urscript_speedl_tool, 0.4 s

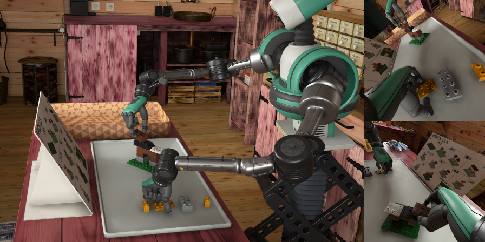R -126 595 1615, 22 95 -23, -71 -1 -71, 14, tips 15 27 124, 15 68 125, 7 45 63, -10 42 56, -22 42 51. L -26 705 1280, 8 100 3, 39 0 -92, 27, tips 17 -18 106, 16 -76 108, 6 -43 74, -10 -40 66, -21 -39 60. Base. Camera 711, 1 32 95, 100 -4 0

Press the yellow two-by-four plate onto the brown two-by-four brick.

speedl(in_tool([0.005, -0.002, 0.005, 0.08, -0.22, -0.23]), a=5) # right
rq_move(254) # right
set_thumb([0.000, 0.000, 0.000]) # right
set_index([0.000, 0.000, 0.000]) # right
set_middle([0.000, 0.000, 0.000]) # right
set_ring([0.000, 0.000, 0.000]) # right
set_little([0.000, 0.000, 0.000]) # right
speedl(in_tool([0.000, 0.000, 0.000, 0.00, 0.00, 0.00]), a=5) # left
rq_move(184) # left
set_thumb([0.000, 0.000, 0.000]) # left
set_index([0.000, 0.000, 0.000]) # left
set_middle([0.000, 0.000, 0.000]) # left
set_ring([0.000, 0.000, 0.000]) # left
set_little([0.000, 0.000, 0.000]) # left
set_base([0.000, 0.000, 0.000])
